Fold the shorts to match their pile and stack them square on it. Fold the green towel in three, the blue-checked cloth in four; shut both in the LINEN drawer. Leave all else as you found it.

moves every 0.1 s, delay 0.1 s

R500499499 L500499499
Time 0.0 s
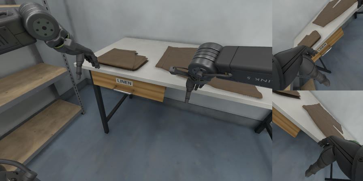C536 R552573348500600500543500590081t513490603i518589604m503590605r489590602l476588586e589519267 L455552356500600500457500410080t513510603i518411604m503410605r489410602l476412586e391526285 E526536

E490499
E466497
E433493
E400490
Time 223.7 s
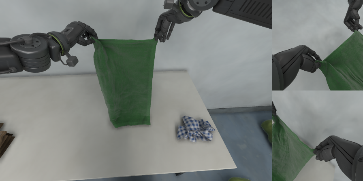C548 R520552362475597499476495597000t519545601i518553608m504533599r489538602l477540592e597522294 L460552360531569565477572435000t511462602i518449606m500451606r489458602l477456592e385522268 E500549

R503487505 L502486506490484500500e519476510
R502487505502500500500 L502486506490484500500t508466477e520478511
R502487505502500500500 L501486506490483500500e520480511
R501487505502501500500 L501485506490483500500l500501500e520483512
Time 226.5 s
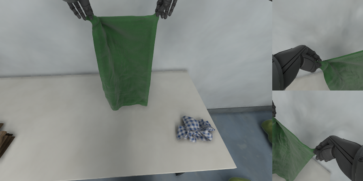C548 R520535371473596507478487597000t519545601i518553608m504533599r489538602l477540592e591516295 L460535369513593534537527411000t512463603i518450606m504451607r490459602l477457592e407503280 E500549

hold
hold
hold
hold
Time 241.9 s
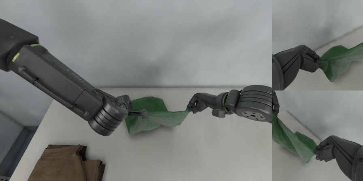C548 R554601316476597494475500597000t519545601i518553608m504533599r489538602l477540592e629550249 L494601315523597507514504401000t512463603i518450605m504451607r490459602l477457592e427518302 E500549

R500499503 L499500502 B496500500
R500499504 L499500503 B495500500
R499499505 L499500504 B494500500
R499499506 L500500506 B494500500
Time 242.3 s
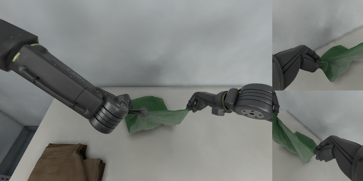C548 R554601317476597494475500597000t519545601i518553608m504533599r489538602l477540592e629550250 L494601316523597507514504401000t512463603i518450605m504451607r490459602l477457592e426518302 E500549

R499499507 L500500507 B493500500
R500500508 L500499508 B493500500
R500500509 L499499509 B492500500
R499499509 L499499510 B491500500
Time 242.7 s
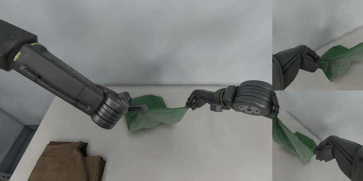C548 R554601320476597494475500597000t519545601i518553608m504533599r489538602l477540592e628550253 L494601318523597507514504401000t512463603i518450605m504451607r490459602l477457592e425518301 E500549

R499499511 L499500511 B490500500
R499499511 L500500511e499500500 B489500500
R500500512 L500500512e499500500 B488500500
R500499513 L500499513e499498499 B488500500
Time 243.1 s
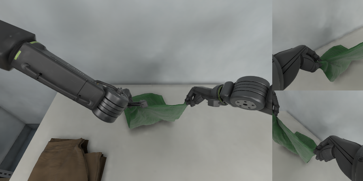C548 R554601325476597494475500597000t519545601i518553608m504533599r489538602l477540592e628549256 L494601323523597507514504401000t512463603i518450605m504451607r490459602l477457592e424519302 E500549

R500499514e496493512 L500499514 B488500500
R499499515e496494514 L499499515 B487500500
R499499516e495495515 L499500516 B486500500
R499499515e495496514 L499500516 B486500500
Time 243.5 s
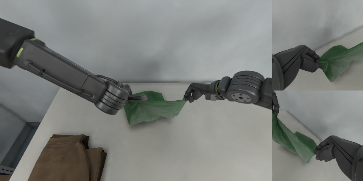C548 R554601330476597494475500597000t519545601i518553608m504533599r489538602l477540592e626547260 L494601328523597507514504401000t512463603i518450605m504451607r490459602l477457592e424518301 E500549

R499499516 L500500516 B485500500
R500499517 L500500517 B485500500
R500499518 L500499517 B484500500
R500499518 L500499519 B484500500
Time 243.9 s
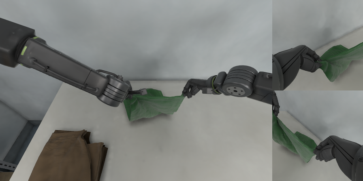C548 R554602336476597494475500597000t519545601i518553608m504533599r489538602l477540592e625546265 L494602334523597507514504401000t512463603i518450605m504451607r490459602l477457592e424519302 E500549

R499499519 L499499519 B484500500
R499499519 L499499519 B484500500
R499500520 L499499520e503501501 B483500500
R500500520 L500500520 B482500500
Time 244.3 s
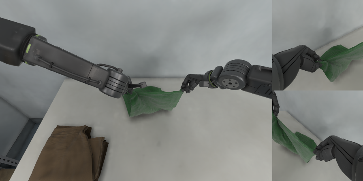C548 R553601343476597494475500597000t519545601i518553608m504533599r489538602l477540592e623546270 L494601341523597507514504401000t512463603i518450605m504451607r490459602l477457592e424520302 E500549

R500499520 L500499520 B482500500
R500499519 L500499520 B483500500
R499499520 L499499521 B483500500
R499499521e490495516 L499500522 B482500500
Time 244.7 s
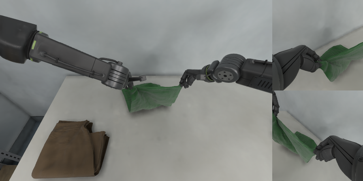C548 R553601350476597494475500597000t519545601i518553608m504533599r489538602l477540592e620545275 L494601348523597507514504401000t512463603i518450605m504451607r490459602l477457592e425520303 E500549

R499499521 L499500521 B482500500
R500499520 L500499520e507502503 B482500500
R500499520 L500499520 B482500500
R500499521 L500499521 B483500500
